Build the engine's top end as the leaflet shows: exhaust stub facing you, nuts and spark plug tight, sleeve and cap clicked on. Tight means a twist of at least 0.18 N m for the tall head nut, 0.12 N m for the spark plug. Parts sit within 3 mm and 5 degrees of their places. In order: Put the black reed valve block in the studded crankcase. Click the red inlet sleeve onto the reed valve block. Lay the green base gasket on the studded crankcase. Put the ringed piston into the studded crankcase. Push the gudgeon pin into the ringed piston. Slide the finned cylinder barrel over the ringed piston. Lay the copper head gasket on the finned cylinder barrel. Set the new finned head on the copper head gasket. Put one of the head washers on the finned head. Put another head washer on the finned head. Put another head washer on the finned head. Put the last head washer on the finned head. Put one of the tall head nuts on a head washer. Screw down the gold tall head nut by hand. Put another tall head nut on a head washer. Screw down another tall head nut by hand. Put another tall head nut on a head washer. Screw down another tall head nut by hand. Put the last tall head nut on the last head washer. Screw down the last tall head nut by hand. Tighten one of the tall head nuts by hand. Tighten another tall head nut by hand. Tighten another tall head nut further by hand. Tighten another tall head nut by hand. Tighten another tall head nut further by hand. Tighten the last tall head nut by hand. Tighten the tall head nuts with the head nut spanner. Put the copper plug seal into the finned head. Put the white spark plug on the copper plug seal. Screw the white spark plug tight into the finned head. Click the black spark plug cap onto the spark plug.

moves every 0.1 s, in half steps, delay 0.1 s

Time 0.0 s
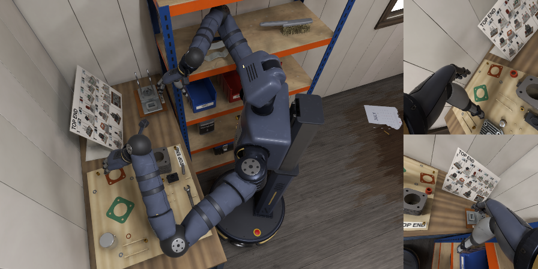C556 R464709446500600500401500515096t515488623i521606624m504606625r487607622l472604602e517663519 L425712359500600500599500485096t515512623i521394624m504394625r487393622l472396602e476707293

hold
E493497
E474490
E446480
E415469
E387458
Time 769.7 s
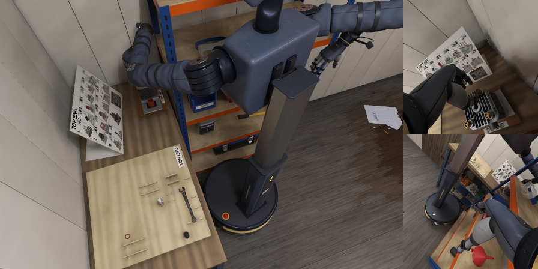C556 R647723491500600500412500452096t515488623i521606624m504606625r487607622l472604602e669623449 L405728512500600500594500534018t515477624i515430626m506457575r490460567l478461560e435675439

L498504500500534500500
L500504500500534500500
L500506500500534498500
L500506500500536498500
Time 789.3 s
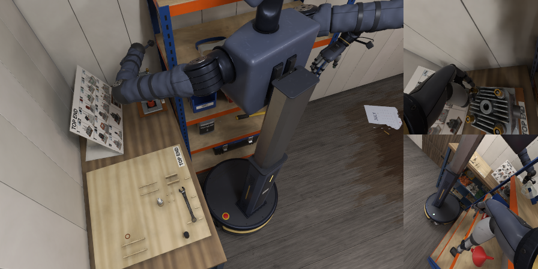C556 R647723491500600500412500452096t515488623i521606624m504606625r487607622l472604602e669623449 L404736512500600500578500438007t512469624i519440625m507455569r490458562l479460556e425673417

Lt503500500
Lm500501503r500500502
Li498500500r500500502l500501501
Li498500500r500501501
Lr500501501l500501501
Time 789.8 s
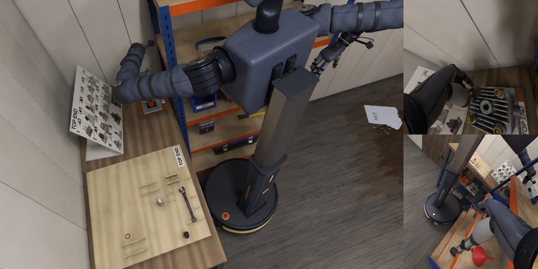C556 R647723491500600500412500452096t515488623i521606624m504606625r487607622l472604602e669623449 L404736512500600500578500438007t515469624i516438626m507456574r490459565l479460559e425673417

Lr500501501
Ll500500501
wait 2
Lt501496500i501506500
hold
Lt500498500i501507499
hold
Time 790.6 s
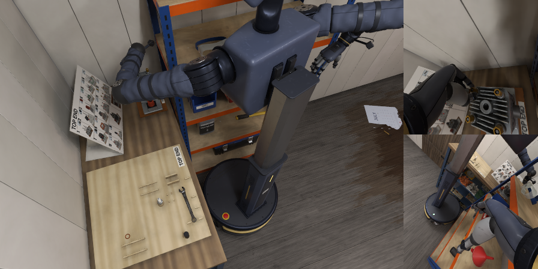C556 R647723491500600500412500452096t515488623i521606624m504606625r487607622l472604602e669623449 L405736512500600500578500438003t515468624i516442626m507456574r490460566l479461560e425673417

Lt501493498i501508497r500500499l500500499
Lt501486496i502514495m500500497r500500497l500500497
Lt502482494i503517493l501500497
Lm500500497r500500497
Lt502482494m500500497r500500497l501499498
Li503517493m500500497r500500497l500500498
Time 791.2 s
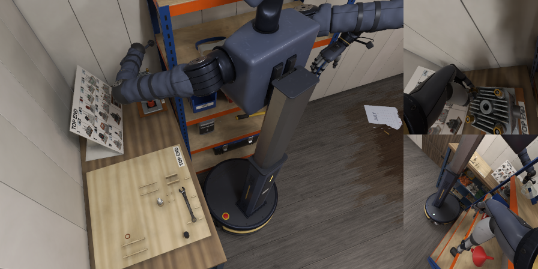C556 R647723491500600500412500452096t515488623i521606624m504606625r487607622l472604602e669623449 L404736512500600500578500438001t515466624i516444625m507456571r490460563l479461557e425673417

Lm500500497r500500497l500500498
Li503515494m500500497r500500497l500500498
hold
Lm500500497r500499498l500499498
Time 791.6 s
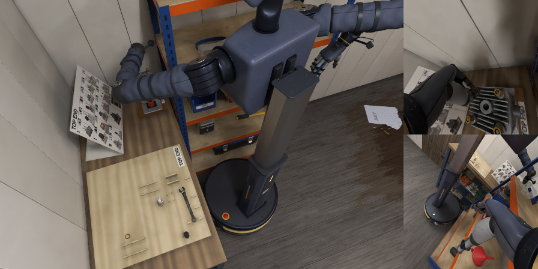C556 R647723491500600500412500452096t515488623i521606624m504606625r487607622l472604602e669623449 L404736512500600500578500438000t515465624i517445625m507456566r490460559l479460554e425673417

hold
hold
Lt503483494m500499498r499499499l500499499
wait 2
Lr500499499
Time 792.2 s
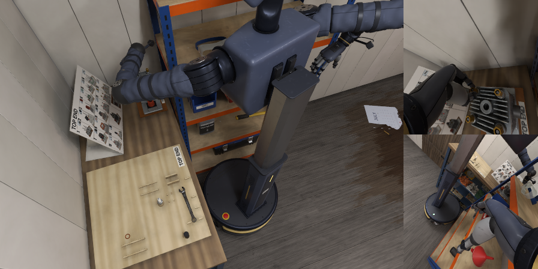C556 R647723491500600500412500452096t515488623i521606624m504606625r487607622l472604602e669623449 L404736512499600500578500438002t515466624i518444626m507455563r490458557l478458552e425673417

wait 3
Lt502491497i501509496m500500501r500500501l500500501
Lt500504500i501496500m500500502r500501502l500500502
Li500495500m500500503r500501503l500501502
Lt501504500i499496500l501501502
Lt502502500i497498500m500500502r500500502
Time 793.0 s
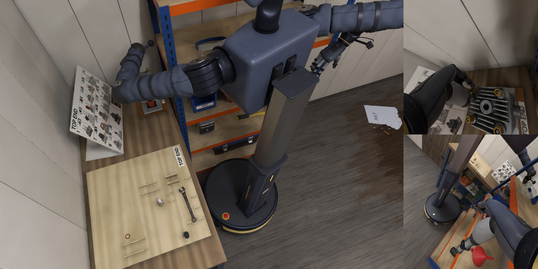C556 R647723491500600500412500452096t515488623i521606624m504606625r487607622l472604602e669623449 L404736512500600500578500438006t515469624i518441625m507455565r490459558l478459553e425673417

Lt503501500m500500502l501500501
Lt503499500i499502500r500500501l500500501
Lt501492499i501508499m500500502r500500501l500500501
Lt500484496i502517496l500500501
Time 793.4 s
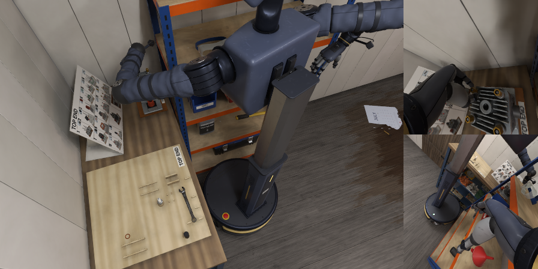C556 R647723491500600500412500452096t515488623i521606624m504606625r487607622l472604602e669623449 L405736512500600500578500438008t518471624i516439625m507455567r490459560l479459555e425673417

Lt500479494i503520493r500500501
Lt496481494i503520492
Ll500500501
hold
